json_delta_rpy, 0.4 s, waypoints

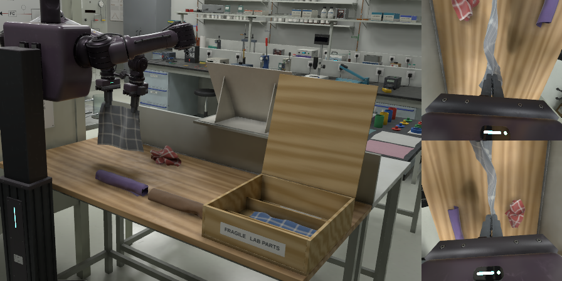R 387 -135 1109, 1 11 -99, 99 -13 -1, 2. L 402 21 1109, 0 0 -100, -99 13 0, 2. Base. Camera -1212 -1302 1544, 86 42 -28, 45 -89 4

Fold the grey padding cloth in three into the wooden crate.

{"right": {"position": {"x": 0.5, "y": -17.3, "z": 7.1}, "rotation": {"roll": -0.2, "pitch": -0.2, "yaw": 7.3}}, "left": {"position": {"x": -15.5, "y": -5.6, "z": 7.4}, "rotation": {"roll": 0.1, "pitch": 0.3, "yaw": 7.4}}, "base": {"forward": 0.0, "left": -0.1, "turn_left": 0.0}}
